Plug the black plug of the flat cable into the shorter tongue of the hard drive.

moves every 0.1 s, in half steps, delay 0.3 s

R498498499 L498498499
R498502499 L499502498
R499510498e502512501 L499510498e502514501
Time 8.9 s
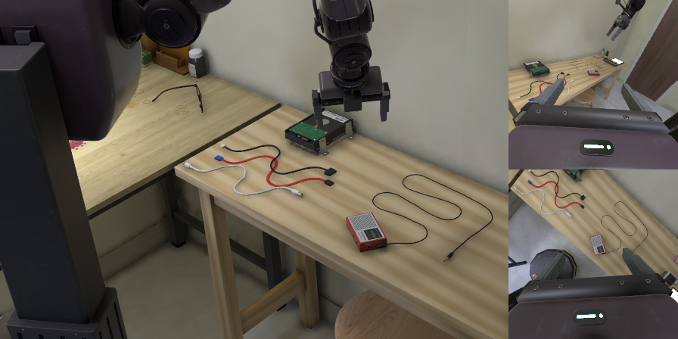C533 R525709602503591541600497499110e510578541 L402717645597517482485485402110e286660612

R499522498e500524500 L499522498e500526500
R498532499e498536501 L498532499e500536500
R498540499e502542499 L498542499e501542502
R499548498e509550502 L498550499e505546503
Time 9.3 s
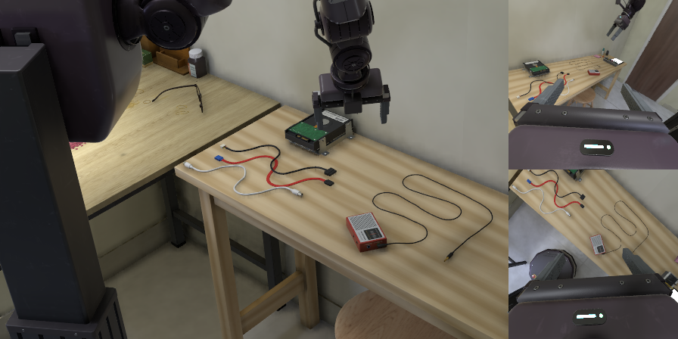C533 R525711602503591541600497499110e511579542 L402719645597517482485485402110e286661612

R499548498e509550502 L499548498e505546503
R499542498e502544501 L499542498e502542501
R499538498e500540500 L499538498e501542502
R497538497e501542502 L498540499e500542500
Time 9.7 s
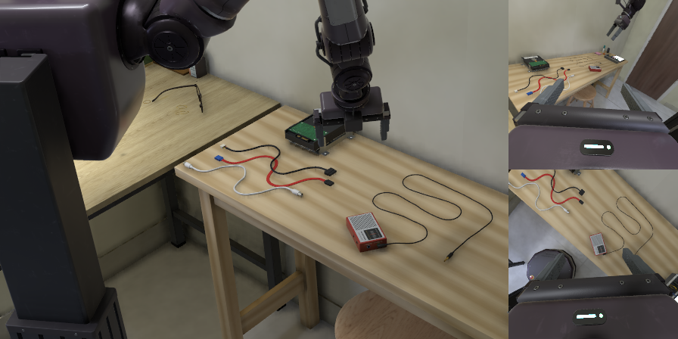C533 R525721602503591541600497499110e511588542 L401729645597517482485485402110e286670612

R498540499e502542501 L498540499e502542501
R499538498e500540500 L498538499e501540502
R499538498e500540500 L499538498e500542500
R498538499e500542500 L499540498e502542499
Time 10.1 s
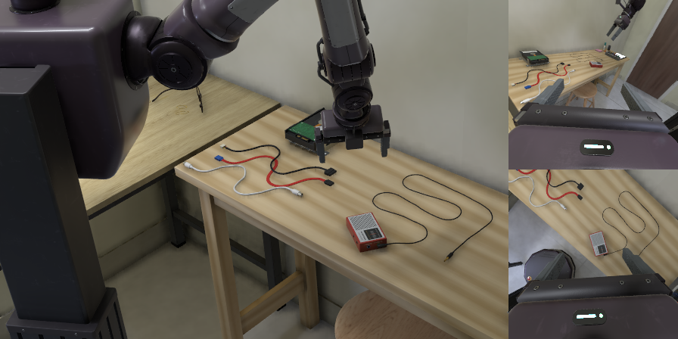C533 R525730602503591541600497499110e512597542 L402738645597517482485485402110e286680612

R498540499e502542501 L499540498e502542501
R499538498e502542501 L498538499e501540502
R499536498e500540500 L498536499e501540502
R498538499e500540500 L498538499e501540502
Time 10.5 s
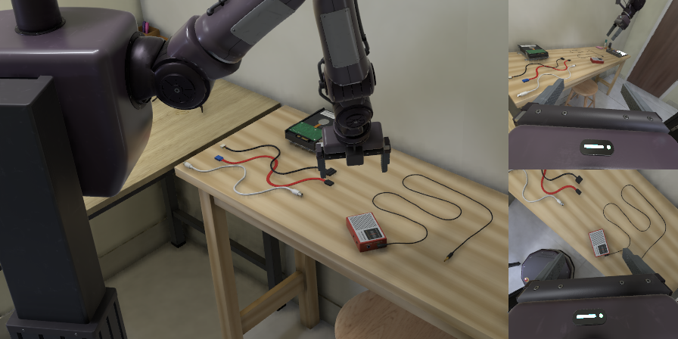C533 R525739602503591541600497499110e512606542 L402747645597517482485485402110e286689612

R498538499e500540500 L499538498e501542502
R499538498e500540500 L499538498e500542500
R499536498e500540500 L498538499e500542500
R499532498e496536499 L498532499e498538501
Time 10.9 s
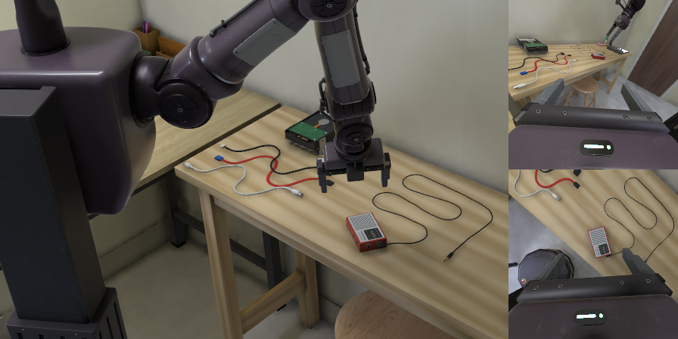C533 R525747602503591541600497499110e512615542 L402755645597517482485485402110e286697612

R498522499e492526500 L498522499e498530501
Re496514499 L499510498
R498500499
hold
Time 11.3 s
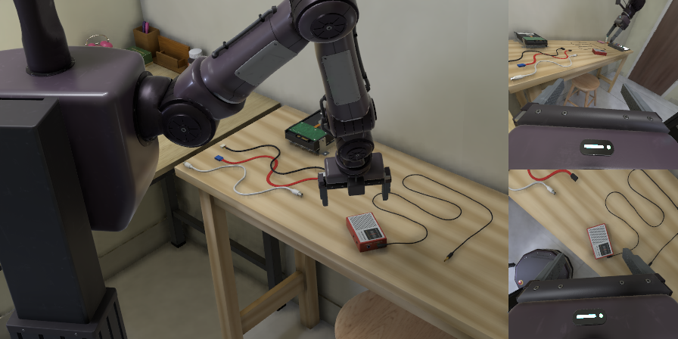C533 R525756602503591541600497499110e511624541 L402763645597517482485485402110e286706612

hold
hold
hold
Re502510485
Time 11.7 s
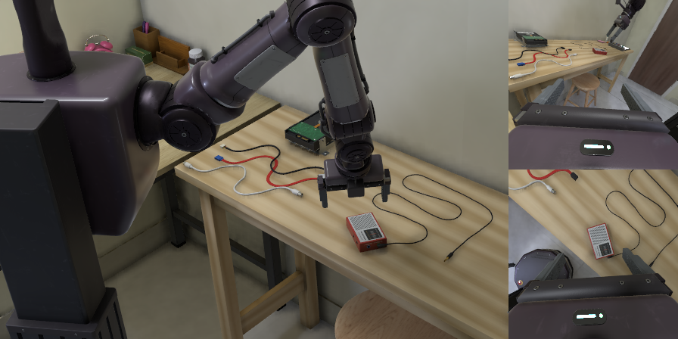C533 R525756602503591541600497499110e510625541 L402764645597517482485485402110e286708612

Re504522462
Re506530451
Re506532451
R499500498e504534453
Re505536455
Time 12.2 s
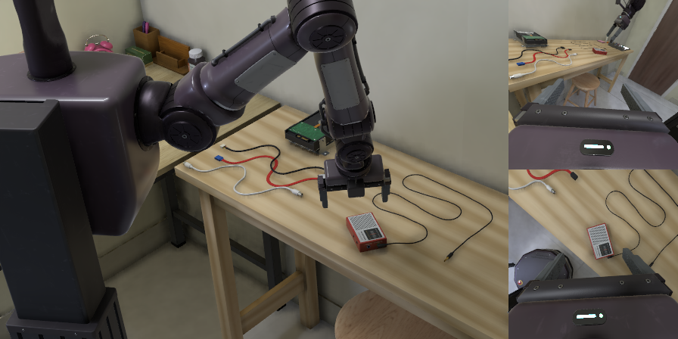C533 R525756602503591541600497499110e511627537 L402764645597517482485485402110e286708612

Re503538458
Re502538460
Re500540463
Re501540465
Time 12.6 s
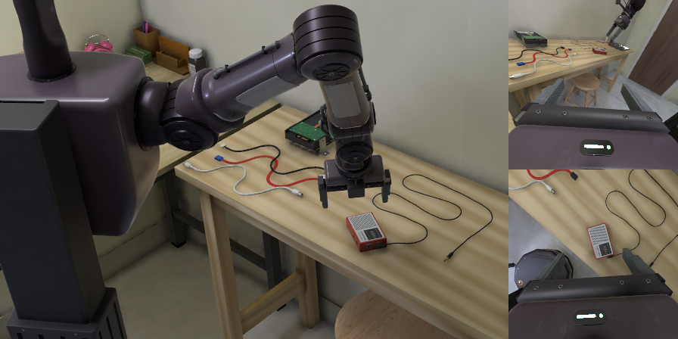C533 R525756602503591541600497499110e511634526 L402764645597517482485485402110e286708612

Re500542467
Re498542469
Re499544471
Re499546473
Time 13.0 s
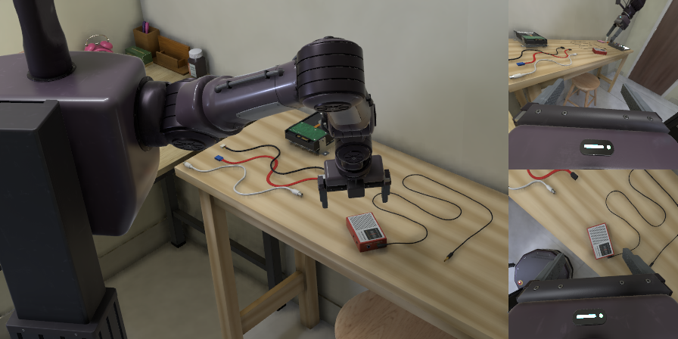C533 R525756602503591541600497499110e511643518 L402764645597517482485485402110e286708612

Re498544476
Re496544478
Re494546479
Re495548481
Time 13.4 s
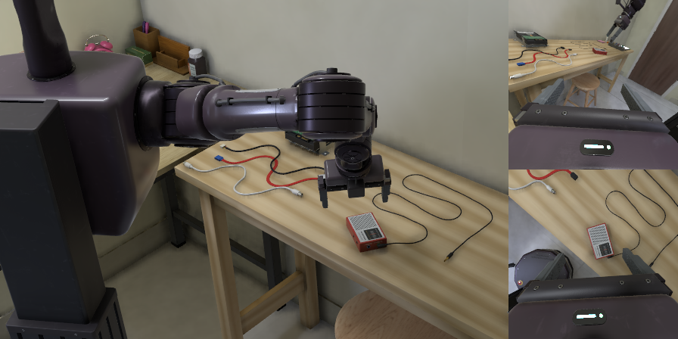C533 R525756602503591541600497499110e511652511 L402764645597517482485485402110e286708612

Re496548485
Re494550485
Re492554486
Re491552490 Le500504500
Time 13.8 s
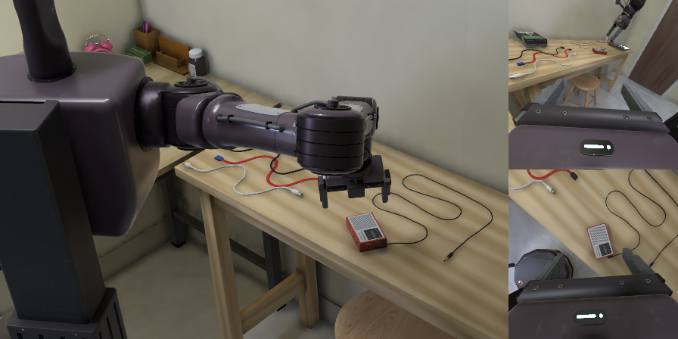C533 R525756602503591541600497499110e509662506 L402764645597517482485485402110e286708612

Re492550492
Re492550494
R498500501500502500460e494546500
R496498509499510504460e509518512
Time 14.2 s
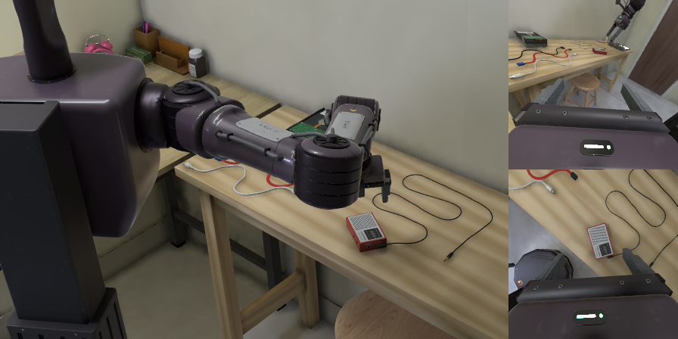C533 R525756602503591541600497499110e507674503 L402764645597517482485485402110e286708612

R495494520496518507460e527498526
R493496527494526510500
R493496535495532512460
R491496536493534514460
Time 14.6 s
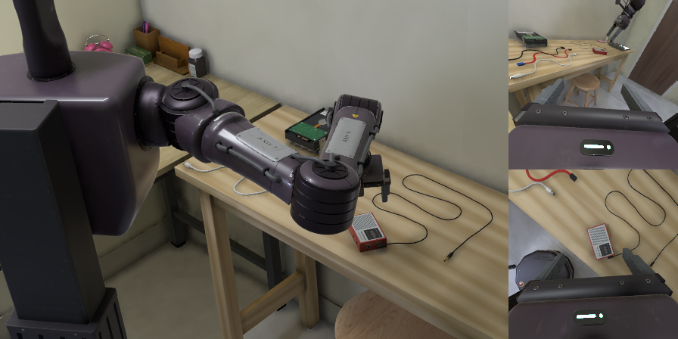C533 R525756603503591541600499496110e507682503 L402764645597517482485485402110e286708612

R491494536493534512460
R491494536495534512461
R491494536495534512500
R491496536494536510500
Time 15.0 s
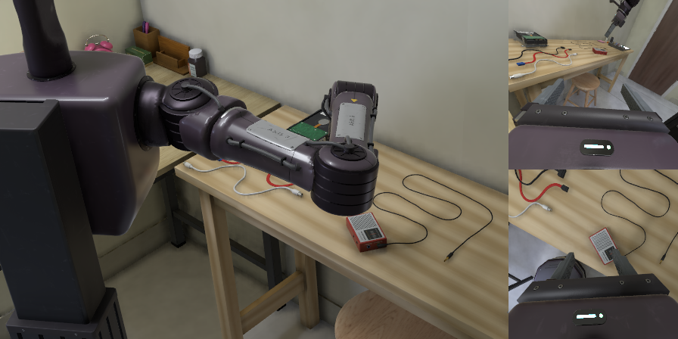C533 R523756610503593536596507474064e515681512 L402764645597517482485485402110e286708612

R489496538494536510500
R491496536494534510500
R491494536494534510500
R491496536494536508500
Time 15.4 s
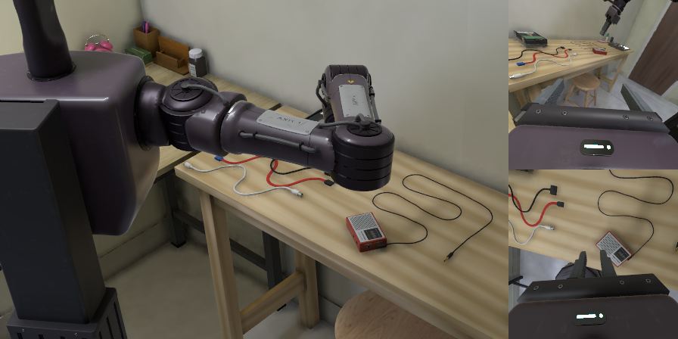C533 R521755618504595530585513449025e523679524 L402764645597517482485485402110e286708612

R491498536494536508500
R491498536494536508500
R491496536494536508500
R491498536496536507500
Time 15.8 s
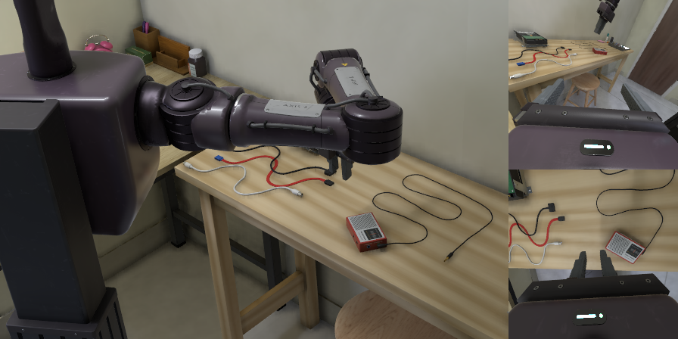C533 R520754627504597525567515427025e528676538 L402764645597517482485485402110e286708611

R491500536495536505500
R491500536495536505500e503482565 Le502504501
R491500536495536505500
R493498537495536503500
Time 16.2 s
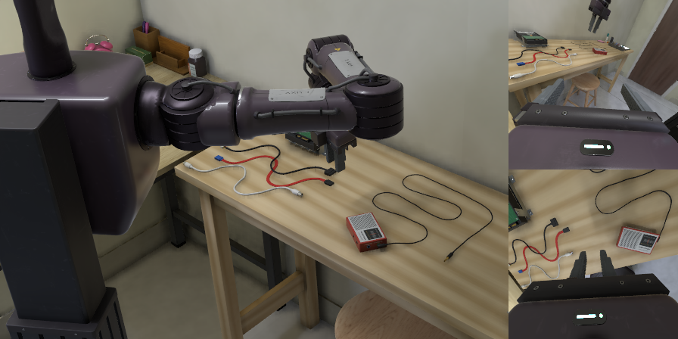C533 R518754635504598519544515411025e530673551 L402764645597517482485485402110e286708611

R491502536495536503500
R491504536495536503500
R490506534495536503500
R492506533495536503500
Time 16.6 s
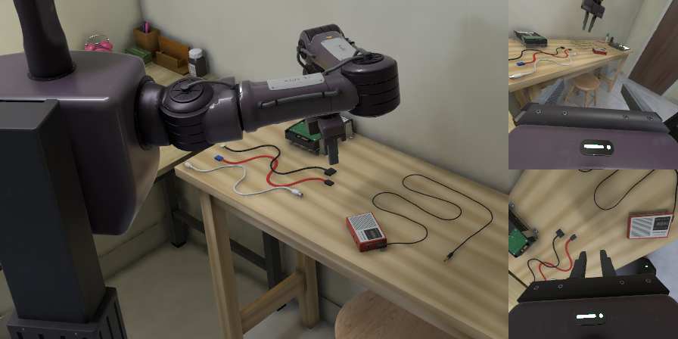C533 R516755643505599513517512402025e530670565 L402764645597517482485485402110e286708611

R493508535495536503500
R493510535496536501500e480494559
R492512533496536501500e476488560
R494514531496536499500e474488559
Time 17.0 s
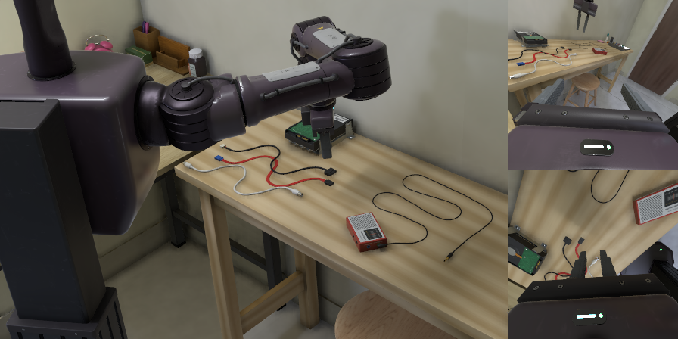C533 R514756651505600507489508401025e527669577 L402764645597517482485485402110e286708611

R493518529494536500500
R495524526496536499500
R495528522496536499500
R496532518496536499500
